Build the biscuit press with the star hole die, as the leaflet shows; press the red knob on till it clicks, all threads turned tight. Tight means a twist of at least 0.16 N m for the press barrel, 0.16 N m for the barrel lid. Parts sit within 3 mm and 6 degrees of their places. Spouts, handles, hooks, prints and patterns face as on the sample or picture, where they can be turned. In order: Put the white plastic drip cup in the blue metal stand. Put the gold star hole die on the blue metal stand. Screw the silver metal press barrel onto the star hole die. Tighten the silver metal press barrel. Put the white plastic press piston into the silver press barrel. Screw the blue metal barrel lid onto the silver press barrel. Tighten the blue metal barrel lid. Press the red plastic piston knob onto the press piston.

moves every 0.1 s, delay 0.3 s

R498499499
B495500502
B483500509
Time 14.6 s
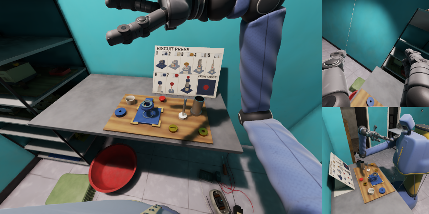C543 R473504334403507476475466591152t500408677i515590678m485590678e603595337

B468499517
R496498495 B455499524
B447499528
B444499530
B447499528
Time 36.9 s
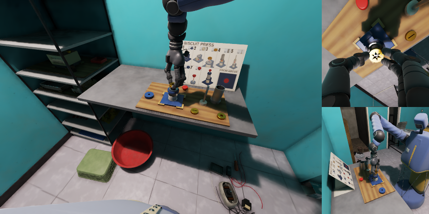C543 R517583392500600498550499413030t500474675i515526677m485527677e596474320

Rt500506498i500495499m500495499
R499501499500499500500t500499500i500501500m500501500
R499502499500498500500t500498500i500502500m500502500
Rt500498499i500504500m500504500
Rt500498500i500505501m500505501
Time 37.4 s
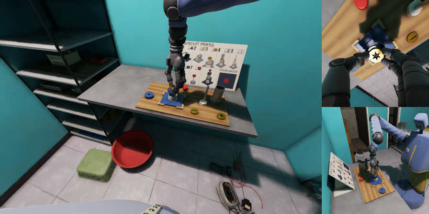C543 R518586393500600498550498413032t500472676i515526677m485527677e596476321

Rt500498500i500505501m500505501
R499500499t500499500i500506501m500506501
R499494499i500506501m500506501
R500486499i500506502m500502501e498491494
R507478499t500499500e495476484
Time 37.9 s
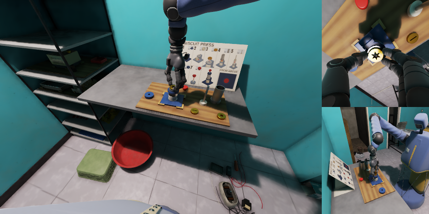C543 R518586393500600497551498414038t500468676i515528676m485531677e595475321

R516474499500499500500t500494501i500505501m500504501e499472479
R532475498501498500500t500489501i500509500m500509500e513480478
R547480499501497500500t500490501m500509500e526488478
R556485498500496500500t500493500e531492478
R558488498500496500500t500497500e530493478
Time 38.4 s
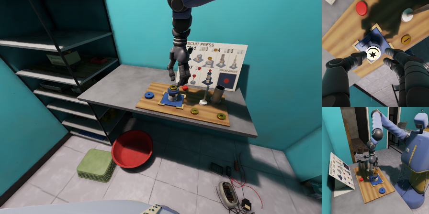C543 R525576393500600498553498415051t500463676i515537678m485536678e597465313

R557494497500496499500
R557498498500496499500
R557504498501496499500
R557509498501496499500
R553512497500496499500
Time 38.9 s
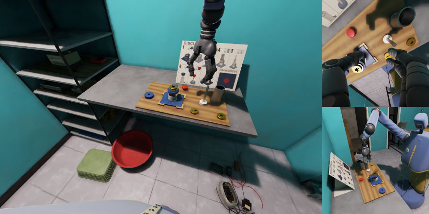C543 R559572392500600499559499420063t500456676i515542678m485542678e613462300

R545512498500497499500
R532509499500498499500e514505493
R519505499e508502496
R508501499500499499500e503501499
hold
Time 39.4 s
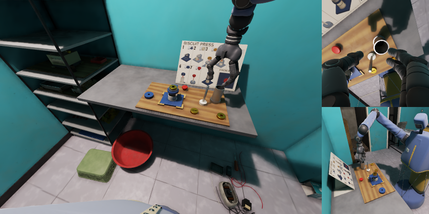C543 R582578391500600499564499423063t500456676i515542678m485542678e626465293

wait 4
R498499499
hold
hold
hold
R498505498501500500500
